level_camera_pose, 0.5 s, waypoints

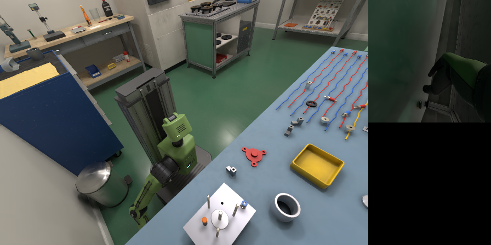R -167 1317 -53, 13 53 -84, 99 -4 13, 17, tips 15 25 125, 15 70 126, 7 44 74, -10 40 66. Base. Camera 1351, -9 72 69, 99 13 0
R458829237513553416599496513017t500500500i500500500m500500500r500500500 B500500500

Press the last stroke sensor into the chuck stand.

R460832221501550413600496498017i499501500
